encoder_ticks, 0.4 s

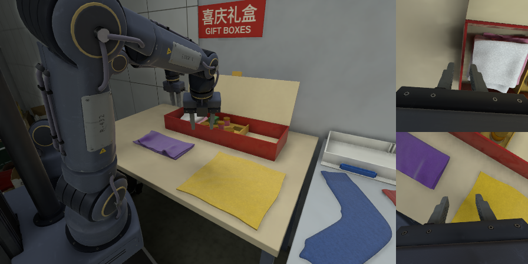R joints -21 4 -12 106 -8 57 -35, 428 -179 160, 24 25 -94, 71 -71 0, 50. L joints -30 53 -55 56 22 78 0, 619 207 108, 8 1 -100, 19 -98 0, 29. Torso joints 364. Base. Camera -6 -614 433, 62 65 -44, 72 -70 -3
1809,2090,1907,3255,1961,2698,1645,50,1709,2656,1424,2685,2293,2938,2045,29,364,0,0,2048

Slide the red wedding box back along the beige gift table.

1816,2082,1896,3253,1944,2674,1716,50,1725,2681,1442,2713,2302,2880,2037,29,364,0,0,2048
